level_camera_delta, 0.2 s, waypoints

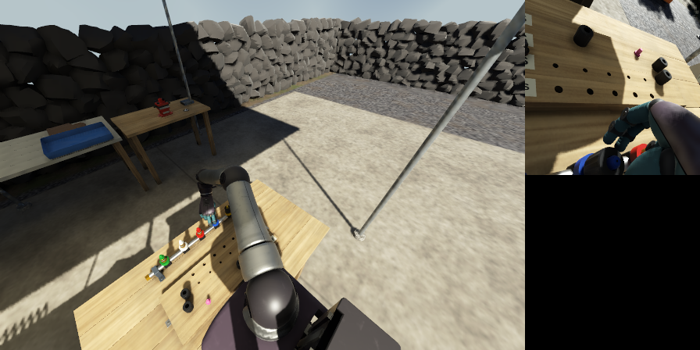R -264 815 542, 1 100 0, 14 0 -99, 44, tips 14 17 124, 24 76 125, 6 76 125, -10 40 66, -21 39 60. Base. Camera 888, 0 68 74, 100 0 0

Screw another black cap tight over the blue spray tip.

R500501500500500500492t501504500i500495500m500496500r500500500l500500500 B500500500
